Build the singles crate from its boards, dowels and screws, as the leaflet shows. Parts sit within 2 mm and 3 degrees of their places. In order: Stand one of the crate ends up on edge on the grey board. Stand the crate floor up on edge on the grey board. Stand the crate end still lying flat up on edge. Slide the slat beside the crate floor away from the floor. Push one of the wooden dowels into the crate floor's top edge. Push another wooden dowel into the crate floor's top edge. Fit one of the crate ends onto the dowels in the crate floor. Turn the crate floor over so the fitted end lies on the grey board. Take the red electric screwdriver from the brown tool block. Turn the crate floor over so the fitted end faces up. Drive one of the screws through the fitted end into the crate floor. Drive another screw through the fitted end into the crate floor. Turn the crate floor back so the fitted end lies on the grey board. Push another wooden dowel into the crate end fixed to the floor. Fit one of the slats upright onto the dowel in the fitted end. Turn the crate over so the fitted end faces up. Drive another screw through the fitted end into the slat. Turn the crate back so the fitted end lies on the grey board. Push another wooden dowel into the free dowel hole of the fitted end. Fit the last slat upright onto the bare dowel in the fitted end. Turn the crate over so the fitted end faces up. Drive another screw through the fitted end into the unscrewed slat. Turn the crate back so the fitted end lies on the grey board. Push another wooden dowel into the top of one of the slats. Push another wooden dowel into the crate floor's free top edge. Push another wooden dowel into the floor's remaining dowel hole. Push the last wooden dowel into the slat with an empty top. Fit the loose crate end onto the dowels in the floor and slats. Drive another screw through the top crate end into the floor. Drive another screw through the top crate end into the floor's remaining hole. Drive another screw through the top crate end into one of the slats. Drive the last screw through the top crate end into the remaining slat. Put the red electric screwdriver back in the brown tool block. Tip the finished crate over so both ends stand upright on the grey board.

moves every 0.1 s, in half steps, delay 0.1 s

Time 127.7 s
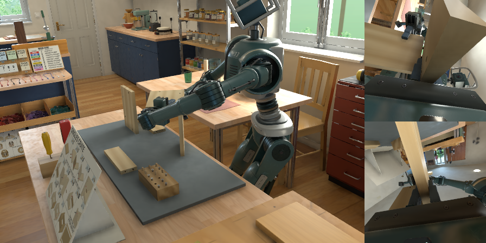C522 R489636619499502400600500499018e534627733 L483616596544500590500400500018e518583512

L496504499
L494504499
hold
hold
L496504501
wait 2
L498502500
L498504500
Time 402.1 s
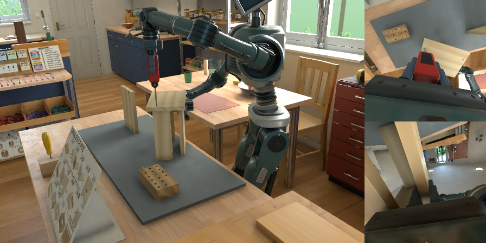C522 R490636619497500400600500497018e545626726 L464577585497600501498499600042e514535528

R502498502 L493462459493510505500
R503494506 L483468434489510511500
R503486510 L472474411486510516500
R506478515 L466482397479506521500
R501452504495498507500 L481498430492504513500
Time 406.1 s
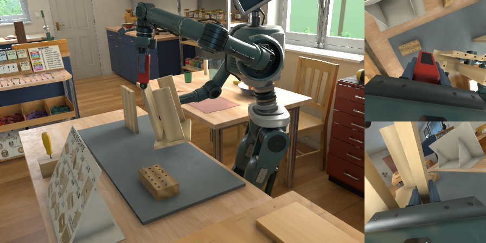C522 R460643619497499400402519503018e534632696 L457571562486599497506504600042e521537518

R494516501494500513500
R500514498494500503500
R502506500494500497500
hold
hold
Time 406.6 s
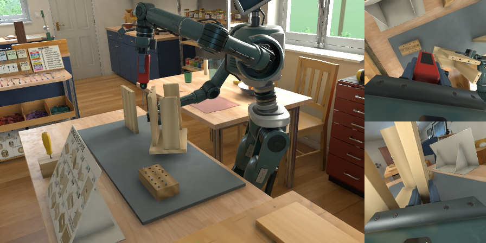C522 R459648619497499400400503503018e532631693 L457571562486599497506504600042e521537518

R500490500494500497500
hold
R502492500
hold
hold
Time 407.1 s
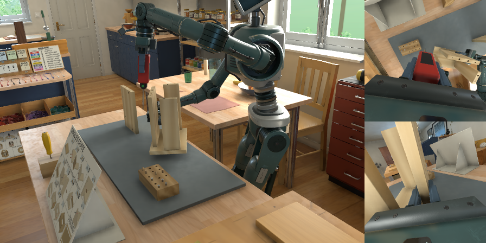C522 R459648619497499400400503503018e531631693 L457571562486599497506504600042e521537518

R502490500
R502488500 L504496501
hold
hold
hold
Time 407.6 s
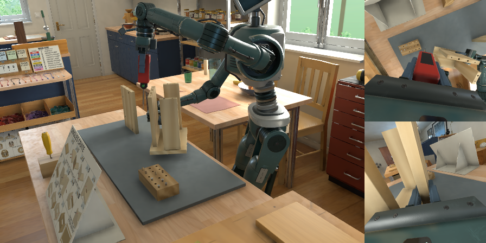C522 R459647619497499400400503503018e532631693 L457571562486599497506504600042e521537518

R502492500
hold
hold
hold
R502498500492500497500
R500510500488498498500
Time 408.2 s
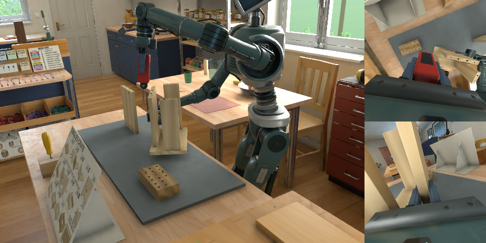C522 R459648619497499400400503503018e532631693 L457571562486599497506504600042e521537518

R500516500485498496500
R498514500485498496500
R500510500489500495500
R500506500
R502502500
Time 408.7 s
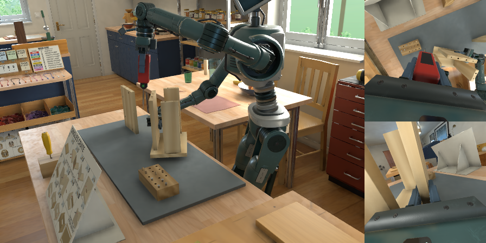C522 R459653619499493400400502501018e528630689 L457571562486599497506504600042e521537518

R502498500
R502496500
R502498500
R502498500
R502498500
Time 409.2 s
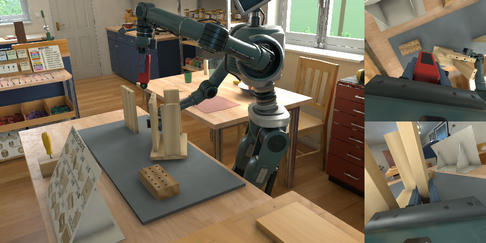C522 R459655619498493400400502502018e527629688 L457571562486599497506504600042e521537518

R500496500
hold
hold
hold
R502496500496500497500
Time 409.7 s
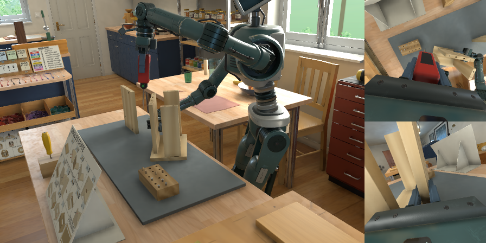C522 R458656619498493400400502502018e527629687 L457571562486599497506504600042e521537518

R502504500498500500500
R502508500502500502500
R502510500508500503500
R502512500510500503500
hold
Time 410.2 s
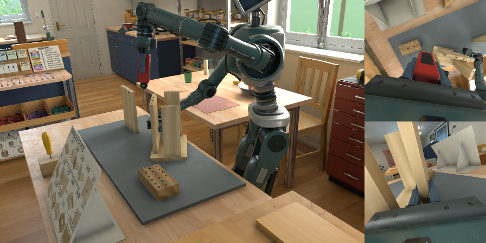C522 R459656619499492400400501501018e526628687 L457571562486599497506504600042e521537518

hold
hold
R502512498515500506520
hold
hold
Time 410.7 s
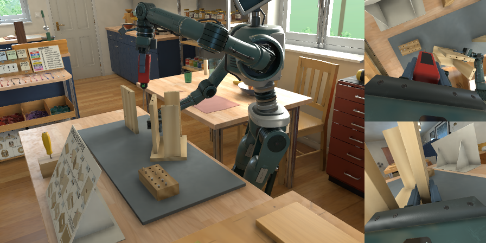C522 R459657619499497400400498501026e526628687 L457571562486599497506504600042e521537518

hold
hold
hold
R500500500
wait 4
R500502500
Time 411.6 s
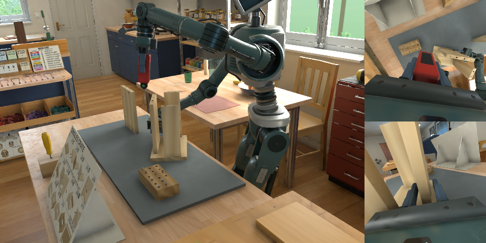C522 R459658619499499400400498501038e527629688 L457571562486599497506504600042e521537518

hold
R498500500
hold
R500500500
R502500502
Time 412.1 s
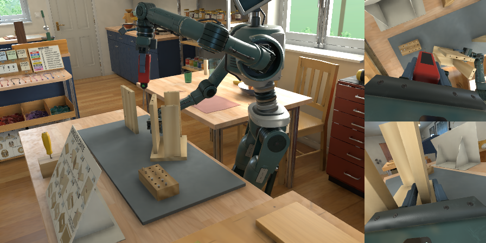C522 R458659619499499400400498501038e526628688 L457571562486599497506504600042e521537518

R502500518
R501500536
R499500557
R501500568
R501500570
